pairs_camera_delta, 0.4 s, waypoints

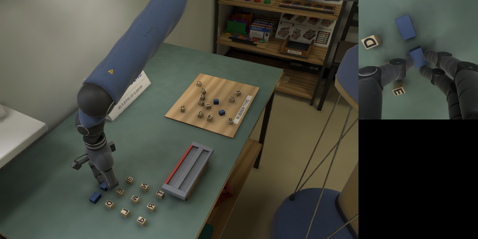R -236 201 953, 1 74 67, -61 -53 59, 12, tips 0 -18 176, 15 19 178, -15 13 176. Camera 797, -4 -75 -66

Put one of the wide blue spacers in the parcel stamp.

position x=-1 y=-9 z=-7 grip=-11 thumb thumb_x=+0 thumb_y=+10 thumb_z=-3 index index_x=+0 index_y=-11 index_z=-4 middle middle_x=+0 middle_y=-4 middle_z=-2
